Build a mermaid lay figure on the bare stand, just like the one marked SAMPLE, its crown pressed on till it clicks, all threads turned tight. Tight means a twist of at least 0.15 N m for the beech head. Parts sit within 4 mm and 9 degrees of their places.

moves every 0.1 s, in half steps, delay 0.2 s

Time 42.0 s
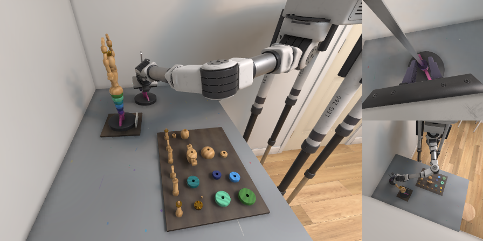C537 R453605458480571568596501527042e525544355

R503488489
R508472473
R512464461500498500500
R515466458499494499500
R527476447499490499500
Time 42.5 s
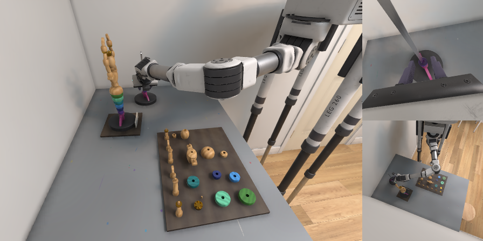C537 R455601453480571568596501527042e528541351

R542486432501488499500
R553492416503486500500
R560496409500488500500
R566498407500490500500
R566498407500492500500
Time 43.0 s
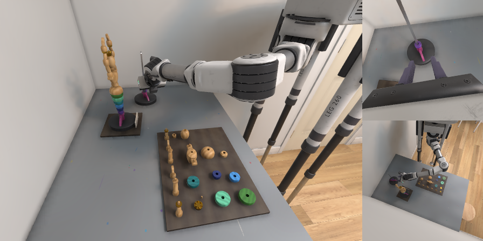C537 R466597435473571565593500538042e543533335

R566498407500492500500
R566498407500492500500
R567500405500494500500
R566500404500494500500
R564500405499494499500
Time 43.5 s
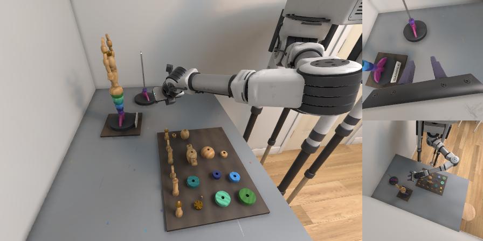C537 R484597410468570563589501545042e572532320

R564500405500496497500
R564502405501496499500
R566502404500496500500
R566502404500496500500
R563504404500496500500
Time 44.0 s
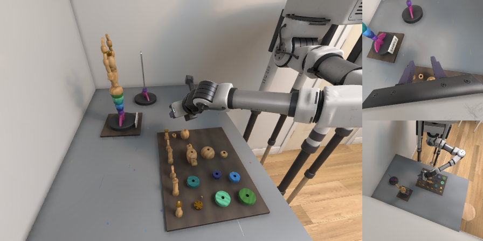C537 R502597385465570561587500550042e604537316

R561506402499496499500
R561508402499494499500
R560512401500494500500
R560516401500494500500
R557520401501492499500e556506524
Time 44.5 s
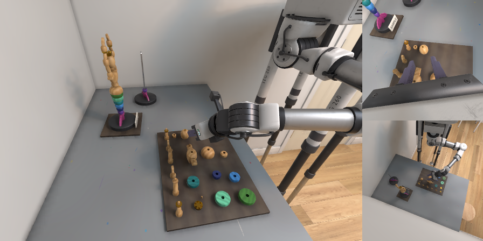C537 R519598360461571559584501554042e630541321

R554528401500490497500e546512522
R552532403499490499500e539516521
R547534410500490500500
R538528430500490500500
R525520454
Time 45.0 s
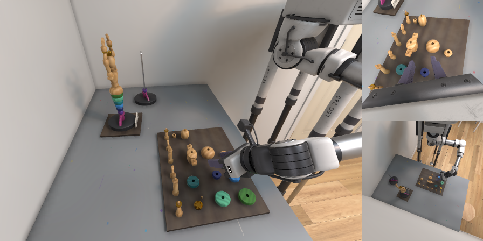C537 R533605334457570556579500561042e642546327

R513512476499498499500
R503504492499498499500
R500500500
hold
R500500500
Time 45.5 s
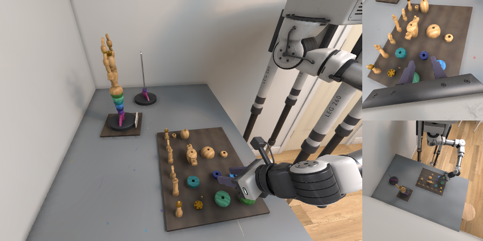C537 R537608328455571555577500564042e644547328

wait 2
R493512510
R487524521
R481532529
R480534528
R481528524
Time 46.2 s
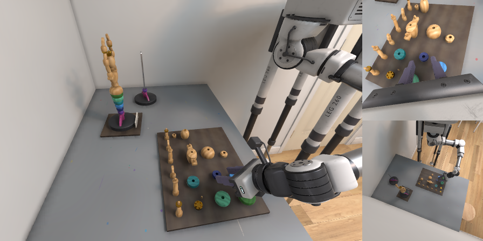C537 R536610330455571555577500564042e643548328

R487522518
R493512510
hold
hold
hold
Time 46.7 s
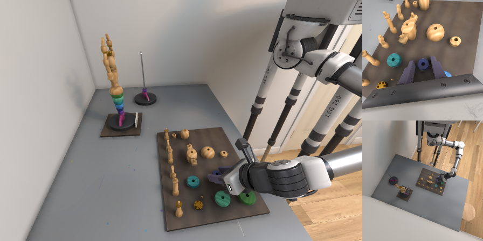C537 R532617335455571554577500564042e641552327

R501500499500500500480
hold
R500500500
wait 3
R500490500
R500472500500500500493
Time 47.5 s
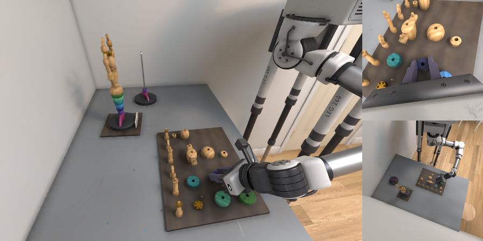C537 R532617335455571554577500564028e641552327

R497460508500502500504
R492460524500506500500
R485462548500508500500
R476456570501510501500
R470454587501512501500
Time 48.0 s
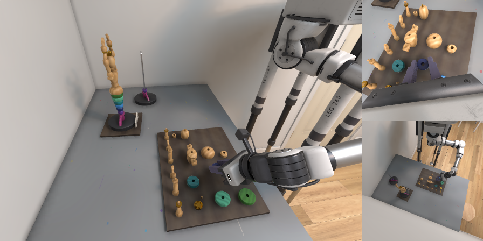C537 R530608340457571556579500561028e640547326

R465454594500514500500
R463456594500514500500e450464476
R460458594501514501500e444470476
R457460594501512501500
R454462591500512500500
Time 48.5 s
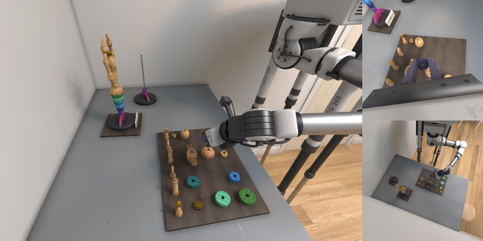C537 R521596364464571561586500551028e629539321

R449462588500510500500
R444460587501510501500
R442460584501510501500
R442458581501508501500
R440458579500506500500
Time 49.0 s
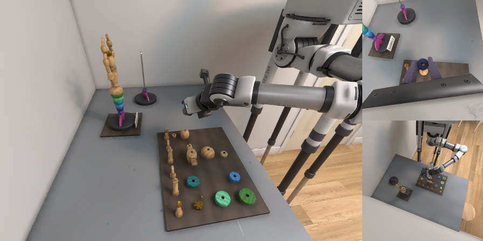C537 R507586388470571564591500542028e606532316

R440456579500506500500
R439454578501506501500
R439454578501506501500
R440452579500506500500
R442452578500506500500e404462536
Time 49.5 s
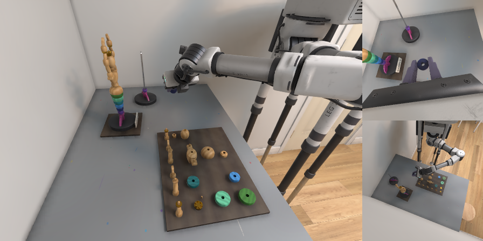C537 R490575408474571566593500537028e579524319

R442452578501506501500
R443452577501506501500
R445450578500504500500
R445450578500504500500
R445450578500506500500
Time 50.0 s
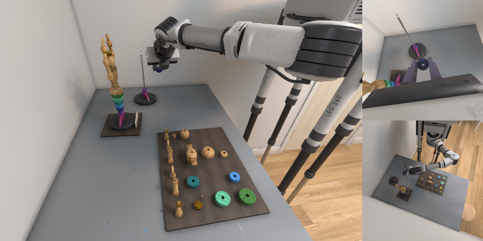C537 R475562429478571567595500531028e555516330

R445450578
R450456570501504501500
R462464556
R474476536500502500500
R485486519
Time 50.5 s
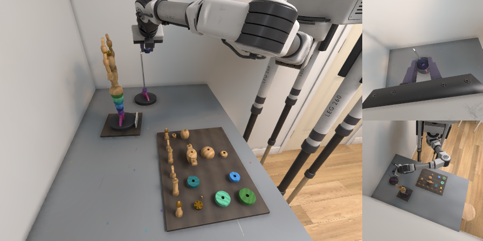C537 R463550447481571568596500527028e539512343

R493494510
hold
hold
hold
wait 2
R486500517
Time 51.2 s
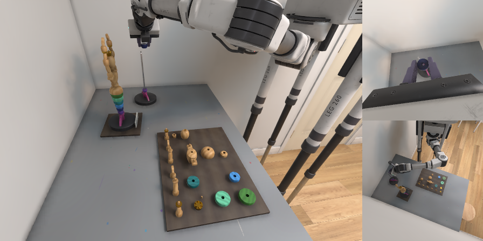C537 R460548451481571568596500527028e535511348

R472500535
R471506539
R477512531
R487520515
R496526504
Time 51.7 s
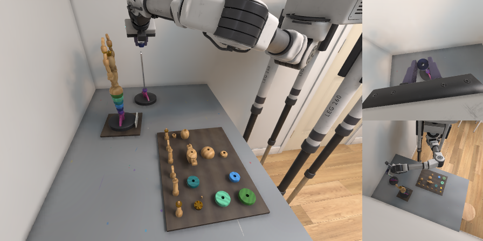C537 R454549458481571568596500527028e529512355

R500530500
R500532500
R500538500e499510499
R500548500
R500568500
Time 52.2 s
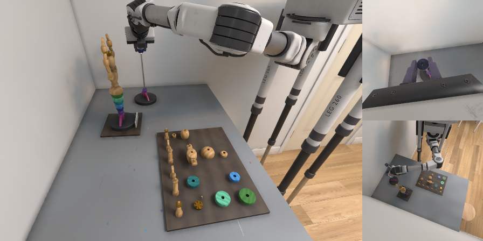C537 R454557458481571568596500527028e528515355

R501588501
R501598501
R500600500
R500602500
R501600501
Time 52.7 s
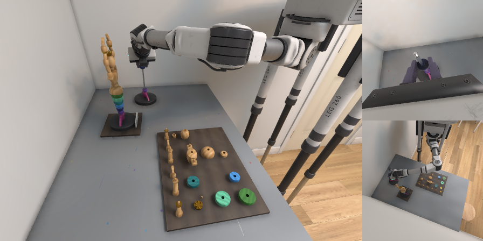C537 R453579458481571568596500527028e526526354

R501586501
R501568499
R500548500
R501532501
R501516501
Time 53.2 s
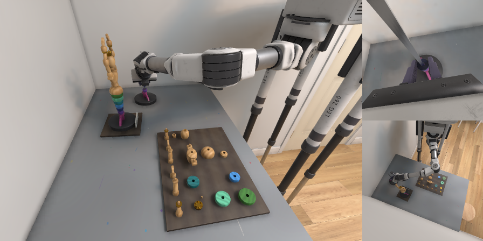C537 R453600458481570568596500527028e524537355

hold
hold
hold
R501500501500500500518
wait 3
R500500500
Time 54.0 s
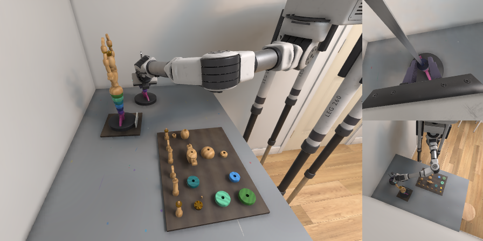C537 R453602458481571568596500527028e524538355

hold
R502490490
R506476475
R511466465
R514464462
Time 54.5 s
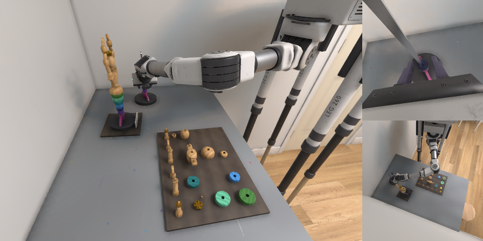C537 R454600457481571568596500527046e526537353

R522474454
R538488441
R554496426e561488439
R564498416
R568502409
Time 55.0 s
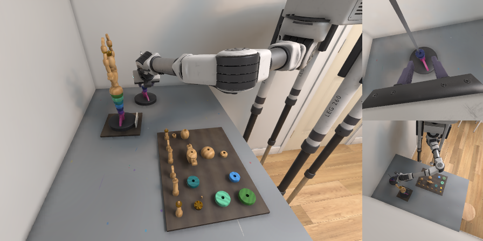C537 R461594444481571568596500527046e536533341

R571502410
R571504410500502500500
R571504410
R571504410
R571504410
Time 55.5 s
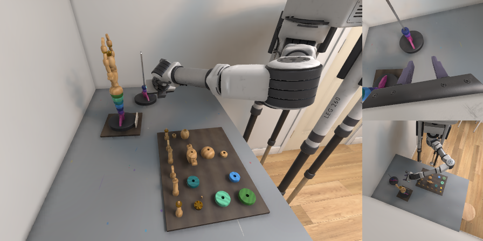C537 R478595423480571568596501527046e556533327

R570506408
R570506408e609510475
R570506408e611508483
R571508410e606508489
R571510410
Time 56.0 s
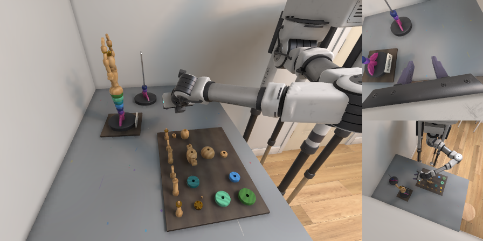C537 R496596399481571568596500527046e585537317

R570508408
R568508407
R568510407
R568512407
R567514405
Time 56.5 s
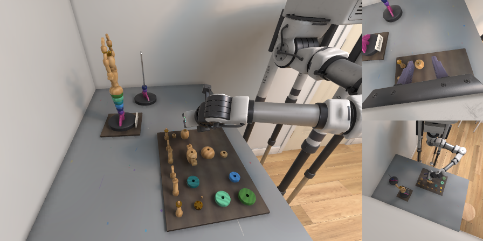C537 R515598375481570568596500527046e612539317

R563518404
R560524404e549504517
R559528402e539506515
R559528402e532508513
R559526408e524504510
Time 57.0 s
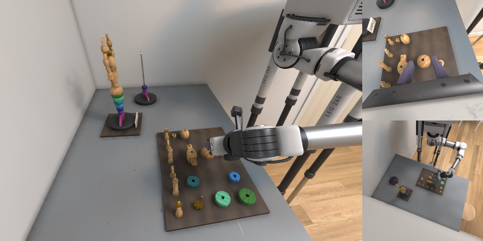C537 R534602348481570568596500527046e633542322

R554522415e520504509
R544516433
R528512457
R515506478
hold
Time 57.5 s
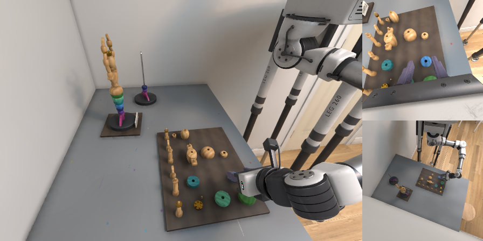C537 R548607327481570569596500527046e637544324

hold
hold
hold
hold
R495512513
R491524525
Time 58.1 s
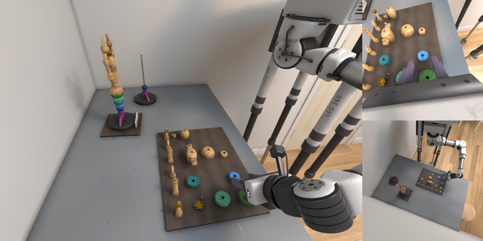C537 R549608325481570568596500527046e637544324

R489534532
R489534532
R491528528
R494522523
hold
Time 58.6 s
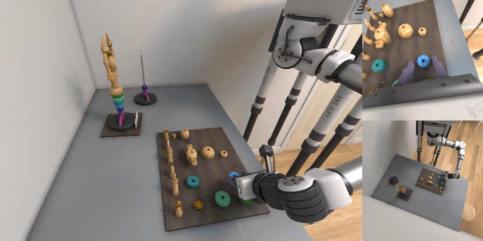C537 R547615332481570569596500526046e637547324

R498504504
hold
hold
R500500500500500500480
hold
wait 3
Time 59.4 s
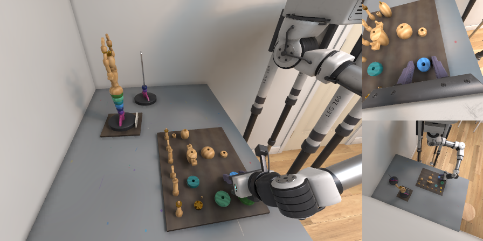C537 R546617334481570568596500526041e637549325

hold
R500490500
R500472500
R496460510500500500504
R482462528
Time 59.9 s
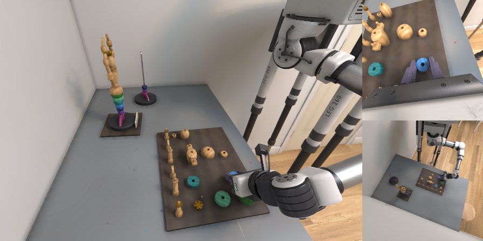C537 R546615334481570568596500526033e637548325

R466468552
R452466574
R446464588e473482487
R443466594e465482484
R443468594e458482482
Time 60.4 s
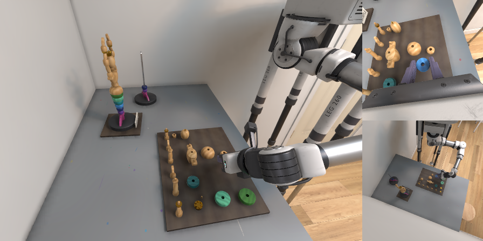C537 R537605349482571568596500526033e633543323

R441470595
R441472595
R443474596
R443476596
R440476596
